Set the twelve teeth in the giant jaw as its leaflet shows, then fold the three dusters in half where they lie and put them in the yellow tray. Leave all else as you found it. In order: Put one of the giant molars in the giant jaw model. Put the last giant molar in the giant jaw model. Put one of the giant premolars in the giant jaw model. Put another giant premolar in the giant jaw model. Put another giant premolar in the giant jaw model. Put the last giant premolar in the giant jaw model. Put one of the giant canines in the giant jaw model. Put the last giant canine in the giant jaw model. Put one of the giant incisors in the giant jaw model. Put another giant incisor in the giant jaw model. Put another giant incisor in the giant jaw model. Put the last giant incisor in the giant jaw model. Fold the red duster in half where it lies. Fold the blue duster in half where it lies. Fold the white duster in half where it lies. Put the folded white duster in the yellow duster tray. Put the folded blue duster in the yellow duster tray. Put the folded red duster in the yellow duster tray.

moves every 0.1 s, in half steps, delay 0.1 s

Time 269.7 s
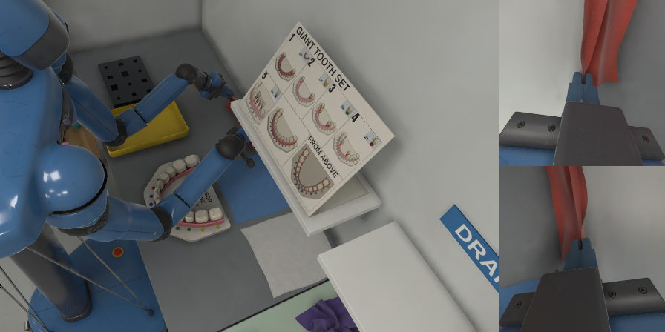C554 R529790493534554577560425526004e461770386 L512791541569566530440576474004e415776471

R470502488494500513500 L472502487496500512500
R472502487495500510500 L472502487495500510500
R474502489497500510500 L472504489495500510500
R479502491497500508500 L480502493497500508500
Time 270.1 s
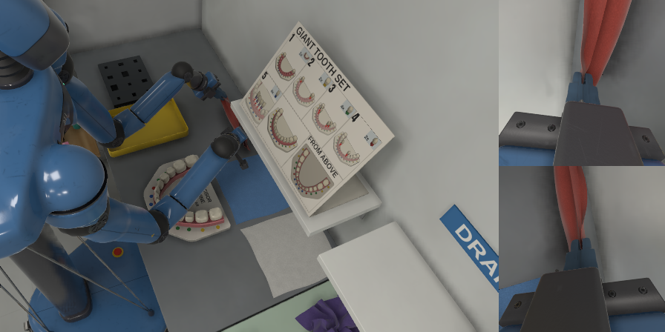C554 R523791491529559575566431529004e458771384 L505792538563572528434569472004e413776470

R487500494 L490502495498500505500
R495500498499500503500 L495502498
R500500500
hold
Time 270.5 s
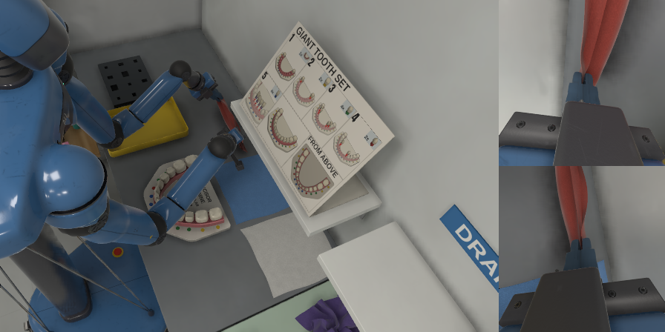C554 R519791489526562574569434530004e457772383 L502793537560575526431566470004e412777470

hold
hold
R497502497499500503500 L495502498499500503500
R492506495498500505500 L490506497498500505500
R484512493495500510500 L485512495495500510500
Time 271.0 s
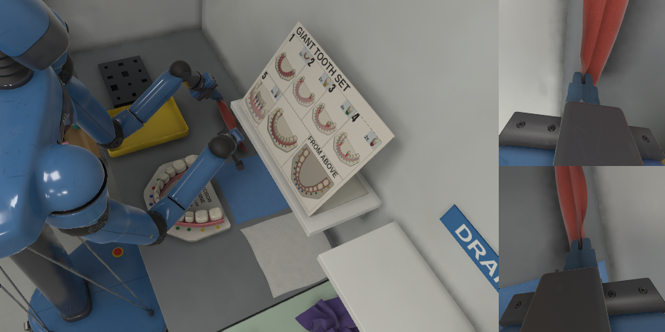C554 R519792489526562574570435530004e458772383 L502793536560576526430565470004e412777470

R479516491493500516500 L479518491493500516500
R479520491492500518500 L477520490493500520500
R479522491491500521500 L477522490491500521500
R479522491491500521500 L479524491491500521500
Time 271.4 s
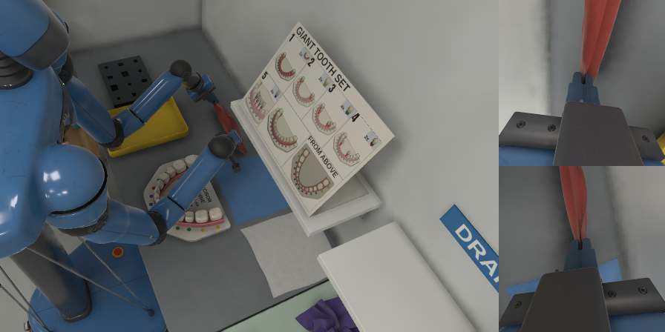C554 R515795487519568571576444533004e458772383 L498797535551583522424556467004e413776470

R479524491490500523500 L479524491492500523500
R479526491488500524500 L479524491490500525500
R482526492489500526500 L479528491489500526500
R482526492490500525500 L482528492489500526500
